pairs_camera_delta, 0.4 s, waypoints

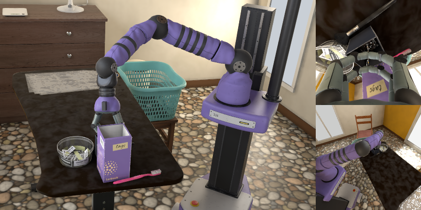R -181 115 1416, 0 99 15, 99 1 -12, 0, tips 19 -6 131, 18 6 131, -18 6 131, -18 -6 131. Camera 824, 8 -90 -43

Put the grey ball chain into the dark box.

position x=+0 y=+2 z=+1 rotation rx=+0.0 ry=+0.0 rz=+0.1 grip=+1 thumb thumb_x=+0 thumb_y=+6 thumb_z=-4 index index_x=+0 index_y=-9 index_z=-6 middle middle_x=+0 middle_y=-10 middle_z=-6 ring ring_x=+0 ring_y=+10 ring_z=-6
